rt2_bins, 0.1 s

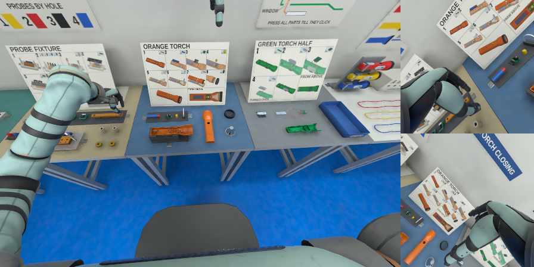R 498 -61 1261, 0 0 -100, 100 0 0, 61, tips 13 -11 103, 13 89 104, 5 37 62. L 537 282 960, -1 0 -100, -100 0 1, 18, tips 13 -18 104, 12 -60 105, 5 -37 62. Base. Head -4 48. Camera 140 -4 1349, 56 -4 -83, -7 -100 1

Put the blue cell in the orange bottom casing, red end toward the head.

0 128 128 128 128 128 128 64 128 128 128 128 128 128 128 128 128 138 119 116 128 128 128 199 128 128 128 128 128 128 128 128 128 128 128 128 128 128
